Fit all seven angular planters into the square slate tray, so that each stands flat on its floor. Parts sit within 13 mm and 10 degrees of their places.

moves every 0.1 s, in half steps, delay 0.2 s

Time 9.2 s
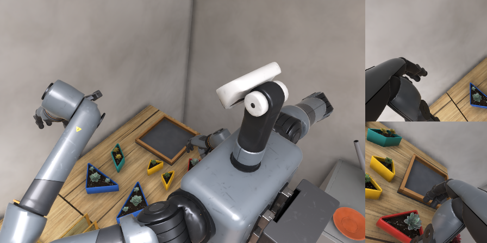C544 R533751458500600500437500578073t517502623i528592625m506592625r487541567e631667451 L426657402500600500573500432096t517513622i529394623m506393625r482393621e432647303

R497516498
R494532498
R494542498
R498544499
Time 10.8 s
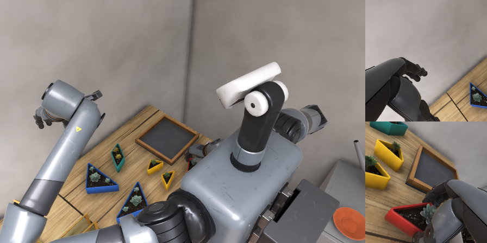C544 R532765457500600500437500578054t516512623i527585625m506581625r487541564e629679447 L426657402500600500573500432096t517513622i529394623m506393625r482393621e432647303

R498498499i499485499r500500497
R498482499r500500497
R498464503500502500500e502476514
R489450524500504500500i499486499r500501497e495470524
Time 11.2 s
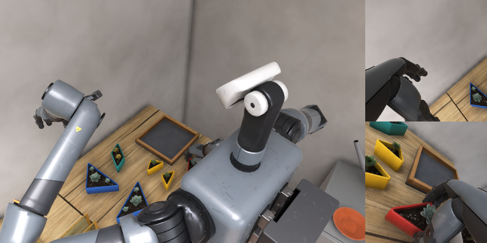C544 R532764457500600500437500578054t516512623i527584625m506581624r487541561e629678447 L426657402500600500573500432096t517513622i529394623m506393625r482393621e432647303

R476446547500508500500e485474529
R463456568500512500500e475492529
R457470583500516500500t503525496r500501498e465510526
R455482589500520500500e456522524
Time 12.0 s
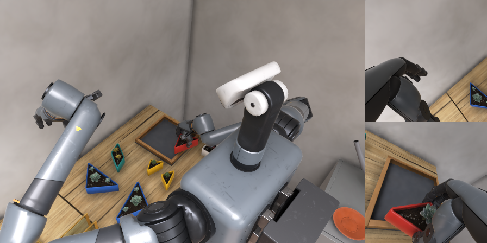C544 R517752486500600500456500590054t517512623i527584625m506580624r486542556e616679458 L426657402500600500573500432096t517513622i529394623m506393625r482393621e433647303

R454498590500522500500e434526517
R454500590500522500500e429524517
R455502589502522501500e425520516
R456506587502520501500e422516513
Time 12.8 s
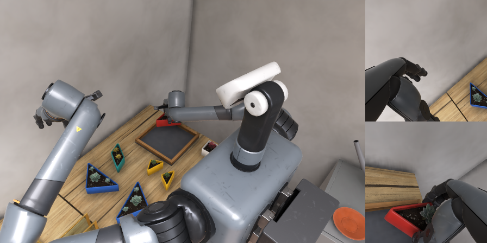C544 R498754522500600499484501599054t517512623i527584625m506580624r486542556e586687464 L426657402500600500573500432096t517513622i529394623m506393625r482393621e433647303

hold
hold
hold
R501506496500498503500
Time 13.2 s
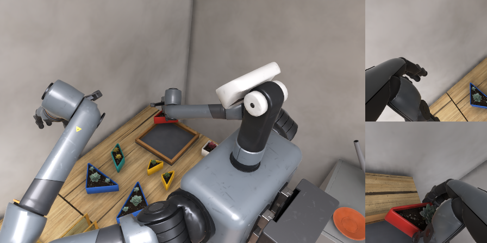C544 R497754525500600500485500599054t517512623i527584625m506580624r486542556e583688464 L426657402500600500573500432096t517513622i529394623m506393625r482393621e432647303

R502514491499496504500
R503520492498498503500
R501522498
R500522503
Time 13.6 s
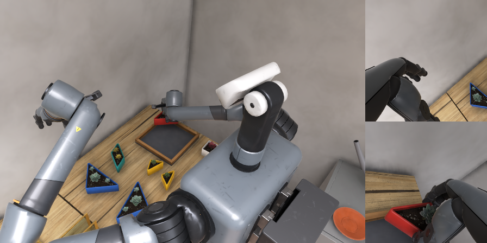C544 R497757524498600499483500599054t517512623i527584625m506580624r486542556e584689463 L426657402500600500573500432096t517513622i529394623m506393625r482393621e432647303

R498518506
R498514506
R499512504
R500510503
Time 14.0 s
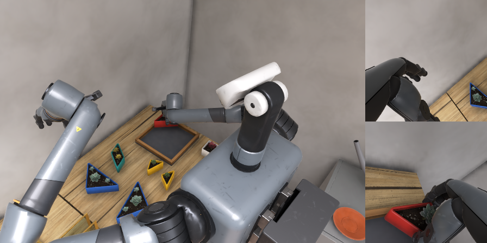C544 R497762525498600499483501599054t517512623i527584625m506580624r486542556e582690463 L426657402500600500573500432096t517513622i529394623m506393625r482393621e432647303

R502508501
hold
hold
hold
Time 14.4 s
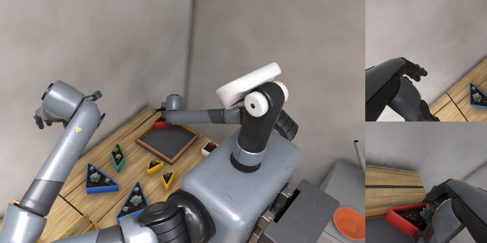C544 R497764525498600499483501599054t517512623i527584625m506580624r486542556e581691462 L426657402500600500573500432096t517513622i529394623m506393625r482393621e433647303

hold
Rt502519498i499490500m500492499
R500496503t501506500i500496500m500497500
Rt500499500i500501500m500501500
Rt500499500i500501500m500501500
Rt500499500i500502500m500502500
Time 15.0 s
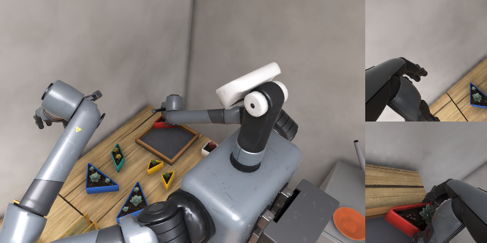C544 R497763525498600499483501599056t517510624i527584625m506580625r486542556e581691462 L426657402500600500573500432096t517513622i529394623m506393625r482393621e432647303

R501494498t500499500i500503500m500503500
R501476498t500495500i501506500m500507500r500499502
R504458495500498500500t500496500i500504500m500505500r500499504
R521440483500492500500t500492500i501508500m500509500r500499505e547472514
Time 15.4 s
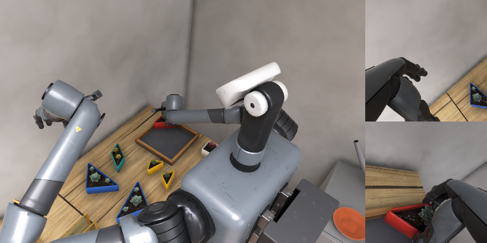C544 R497762525498600499483500599061t517508624i527587625m506583625r486542556e582690463 L426657402500600500573500432096t517513622i529394623m506393625r482393621e432647303

R541434466500486500500t500492500i501508500m500509500r500499505e577462511
R565446451500478500500t500494500i500505500r500499506e600456504
R580466438500470497500i500501500r500499505
R588484431500464497500i500498500
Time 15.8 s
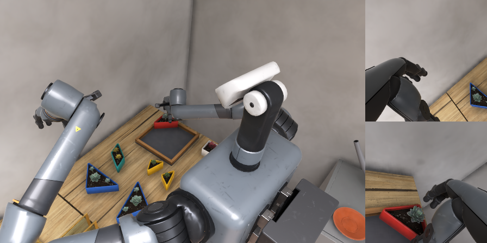C544 R503749521498600500476500597080t517499624i528597625m506593625r487541562e597683464 L426657402500600500573500432096t517513622i529394623m506393625r482393621e432647303

R589494430498462499500r500500502
R589500430498462499500
R586504430500462500500
R586508430500462500500e569402472
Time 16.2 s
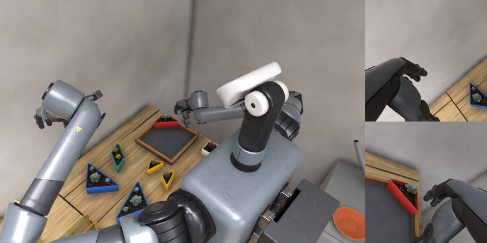C544 R522746506499600500452499588082t516497624i528595625m506596625r487540566e620669460 L426657402500600500573500432096t517513622i529394623m506393625r482393621e432647303

R589512430498462499500
R588514431498462499500
R581516434498464499500
R564516446497470498500
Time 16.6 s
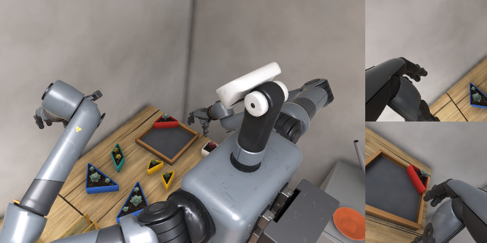C544 R540747492499600501430499571082t516497624i528595625m506596625r487540567e632649453 L426657402500600500573500432096t517513622i529394623m506393625r482393621e432647303

R545512461497478500500e515474481
R523506483e509488489
R508504496498496499500e502498497
hold
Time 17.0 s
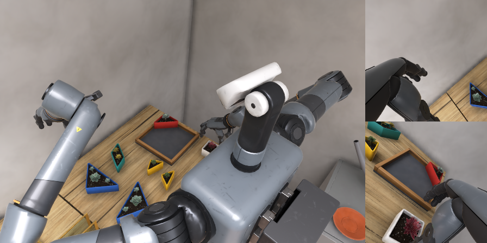C544 R553750481499600501417499556082t516497624i528595625m506596625r487540567e636642449 L426657402500600500573500432096t517513622i529394623m506393625r482393621e432647303

R500500500
hold
hold
R501514498
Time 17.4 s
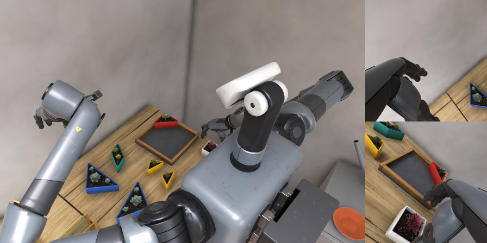C544 R553750481500600500417500555082t516497624i528595625m506596625r487540567e636643449 L426657402500600500573500432096t517513622i529394623m506393625r482393621e433647303

R502532497500502500500
R502542497
R501544498
R501542498
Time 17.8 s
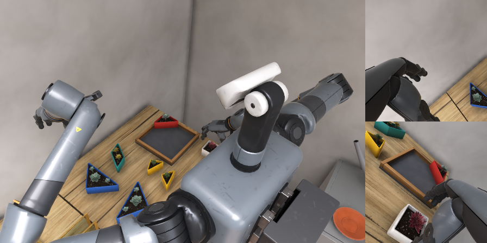C544 R553755481500600500417500556082t516497624i528595625m506596625r487540567e637649448 L426657402500600500573500432096t517513622i529394623m506393625r482393621e432647303

R501536498t500502500i500498500m500497500
R500528497t500508500i499493500m500492500
R498518499t500512500i499489500m500488500
R500510500t500511500i499489500m500488500
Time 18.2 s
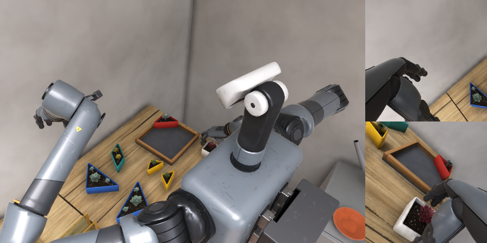C544 R553763481500600500417500556079t517498624i528594625m506594625r487540567e638657447 L426657402500600500573500432096t517513622i529394623m506393625r482393621e432647303

Rt500511500i499489500m500502500
Rt500503500i500501500m500500499
Rt501510500i500499500m500497499r500500497
Rt502516500i500495500m500492499
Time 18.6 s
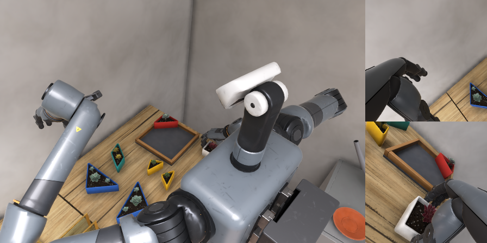C544 R553765481500600500417500556065t516505624i527586625m506588625r487540567e638659446 L426657402500600500573500432096t517513622i529394623m506393625r482393621e433647303

Ri500493500r500500497
Rt501516499i499491500m500491499r500500497
Rr500500497
R500498500r500500497
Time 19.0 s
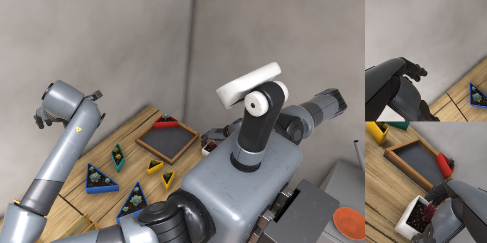C544 R553765480500600500417500556064t517507624i527588625m506588624r487540564e638659446 L426657402500600500573500432096t517513622i529394623m506393625r482393621e432647303

R502482501m500491499r500500497
R498460503500498500500
R481436511500488500500r500501497
R464424520500480500500
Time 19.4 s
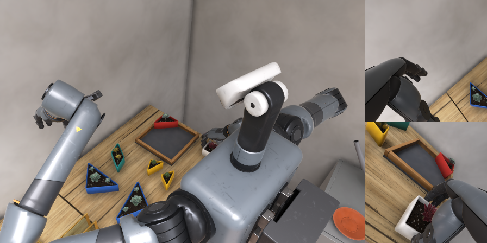C544 R553762481500600500417500556064t516507624i527587625m506587624r487540560e638655447 L426657402500600500573500432096t517513622i529394623m506393625r482393621e432647303

R454438528500476500500
R453462532500478500500r500501499
R454474533500478500500
R454480533500478500500
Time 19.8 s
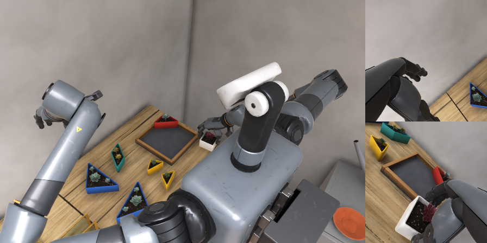C544 R546750485500600500410500543064t516507624i527587625m506587624r487541557e630642456 L426657402500600500573500432096t517513622i529394623m506393625r482393621e433647303

R454484533502480501500e465496529
R454490530502480501500e467502527
R455494526500480500500e464502528
R450494532501478498500e453502532
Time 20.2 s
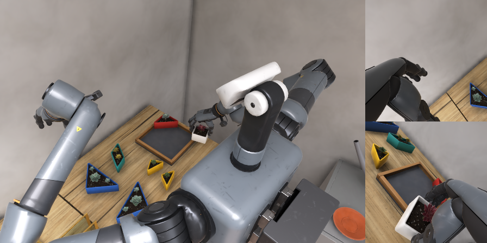C544 R536746492499600500404499529064t516507624i527587625m506587624r487542557e622640462 L426657402500600500573500432096t517513622i529394623m506393625r482393621e433647303

R446498537501476498500e443504535
R441498538500474500500e444520533
R434502540500470500500e444538530
R425506546500466500500e435558529
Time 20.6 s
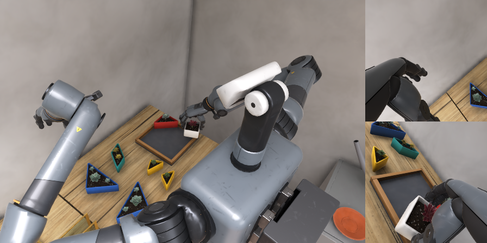C544 R525747499500600500401500512064t516507624i527587625m506587624r487542557e611643469 L426657402500600500573500432096t517513622i529394623m506393625r482393621e432647303

R427506542500468500500e431558525
R446504531500474500500
R468500518502484501500
R488500506
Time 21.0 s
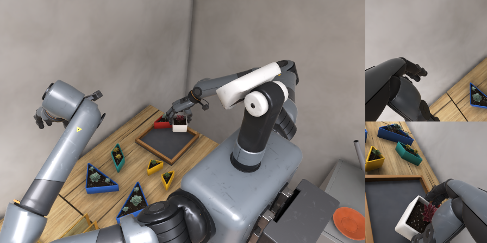C544 R511748508500600500401500489064t516507624i527587625m506587624r487542557e598654474 L426657402500600500573500432096t517513622i529394623m506393625r482393621e432647303

hold
hold
hold
hold
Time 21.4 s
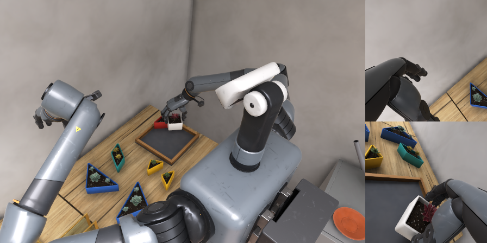C544 R508748510500600500401500485064t516507624i527587625m506587624r487542557e596655475 L426657402500600500573500432096t517513622i529394623m506393625r482393621e432647303

R498506499
R498512499
R500520497
R501522498
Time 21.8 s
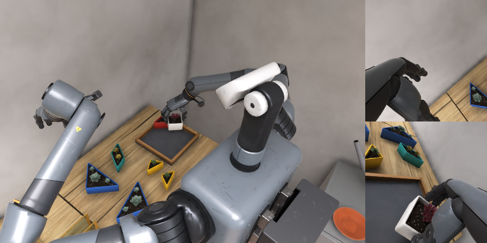C544 R508749510500600500401500485064t516507624i527587625m506587624r487542557e596656475 L426657402500600500573500432096t517513622i529394623m506393625r482393621e432647303

R502526501498500499500
R499526504
R498526503
R499524502
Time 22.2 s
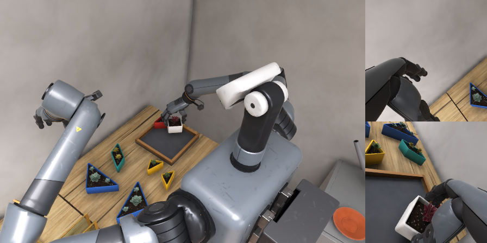C544 R508755510500600499401500485064t516507624i527587625m506587624r487542557e593660474 L426657402500600500573500432096t517513622i529394623m506393625r482393621e432647303

R502520501
R502516501
R500514503
R500512503
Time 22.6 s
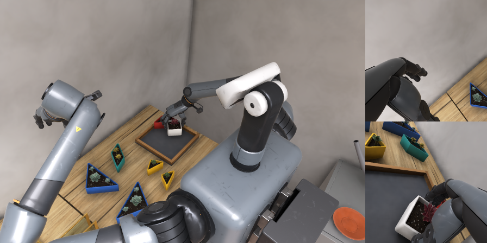C544 R508760510500600499401500485064t516507624i527587625m506587624r487542557e592664474 L426657402500600500573500432096t517513622i529394623m506393625r482393621e432647303

R500510503t502516499r500501499
R502508501502500501500
R502506501
R502502501500500500500
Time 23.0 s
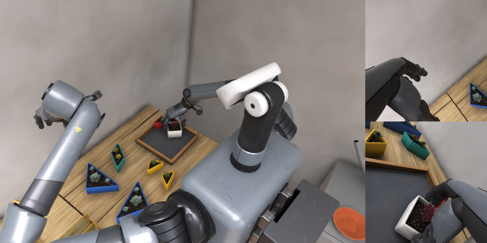C544 R508763510500600499401500485064t517507624i527587625m506587624r486543556e591665474 L426657402500600500573500432096t517513622i529394623m506393625r482393621e432647303

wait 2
R499498502t501512500i500494500m500493500
Rt500504500i500498500m500498500
R499496502t500499500i500501500m500501500
Rt500499500i500502500m500502500
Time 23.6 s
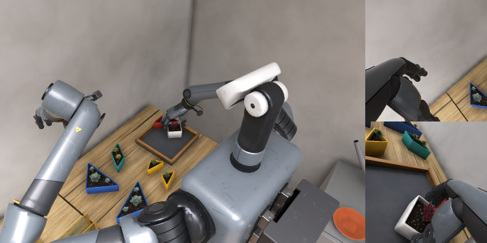C544 R508763510500600500401500484064t517506624i527587625m506587625r486543556e591666474 L426657402500600500573500432096t517513622i529394623m506393625r482393621e432647303

Rt500499500i500502500m500502500
R500496500t500498500i500503500m500503500
R501482498t500498500
R501464496t500503500i500498500m500497500r500497511
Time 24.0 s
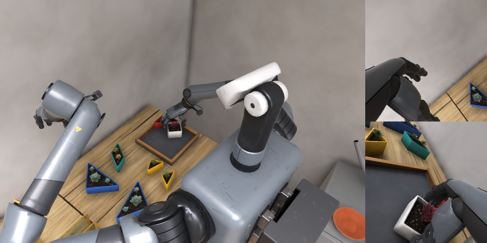C544 R508762511500600500401500485069t517504624i527590625m506590625r486543556e591665474 L426657402500600500573500432096t517513622i529394623m506393625r482393621e432647303

R499444479t500505500i500496500m500495500e525452504
R497434458500502500500e533438503
R495446434t500504500i500496500m500496500e533442500
R494466412498504499500t499500500i500501500m500499500
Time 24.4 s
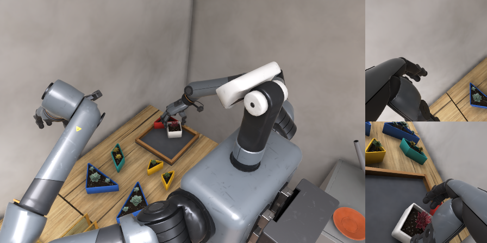C544 R507752507500600500401500485063t517507624i527587625m506586625r487540566e596656474 L426657403500600500573500432096t517513622i529394623m506393625r482393621e432647303

R493482401498506499500t500505500i500498500m500498500r500500499
R492490398500506500500t500502500r500501500
R491498397500504500500t500504500i500499500m500498500r500500499
R491502397500504500500t500509500i500496500m500495500r500500498
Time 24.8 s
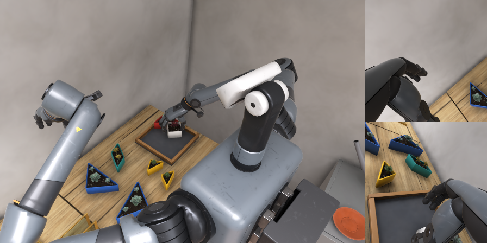C544 R506746487500600500401500488058t517511624i527586625m506584625r487540566e602648473 L426657402500600500573500432096t517513622i529394623m506393625r482393621e433647303

R491504400499506502500t500499500i500498500m500499500r500499500
R491506400499506502500m500501500r500500501
R491508400500506500500
R491510400502506501500
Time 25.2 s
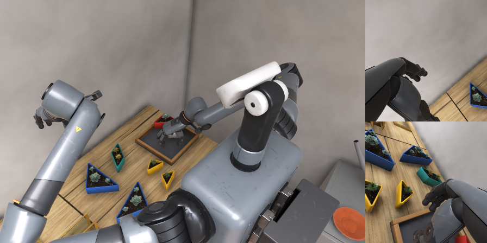C544 R504747464500600500400500492053t517513624i527583625m506582625r487540566e606655471 L426657402500600500573500432096t517513622i529394623m506393625r482393621e433647303

R491512403502504501500
R492514408500504500500
R493510430500504500500
R495508451
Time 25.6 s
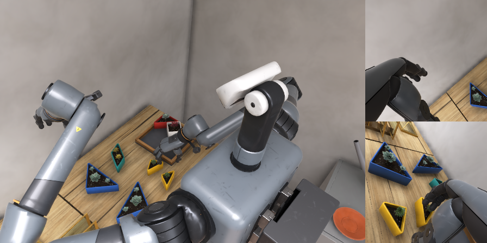C544 R502749444500600500400500496056t517510624i527583625m506583625r487540567e608668467 L426657402500600500573500432096t517513622i529394623m506393625r482393621e433647303

R498504476
R500502493
hold
hold
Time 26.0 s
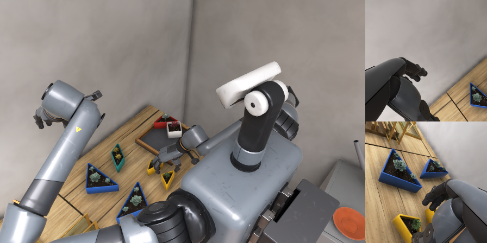C544 R502750437500600500400500497056t517510624i527583625m506583625r487540567e607673466 L426657402500600500573500432096t517513622i529394623m506393625r482393621e433647303

R500516500
R500532497
R500542497
R498544499
R500542500
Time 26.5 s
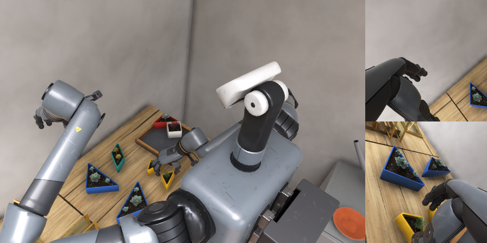C544 R501756437500600500400500497056t517510624i527583625m506583625r487540567e606677464 L426657402500600500573500432096t517513622i529394623m506393625r482393621e433647303

R500536500t500503500i500498500m500497500
R500526500t500509500i499492500m500492500
R501518498t500512500i499489500m500488500
Rt500511500i499488500m500488500
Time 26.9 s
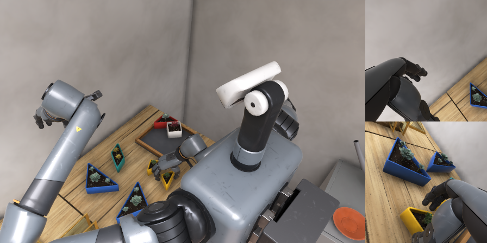C544 R501763437500600500400500497051t517513624i527581625m506581625r487540567e606682462 L426657402500600500573500432096t517513622i529394623m506393625r482393621e433647303

R500502500t500510500i499487500m500498500
Rt500499500i499490500m500499500
Rt500505499i500499499m500495498r500500499
Rt501512497i500498498m500491497r500500497
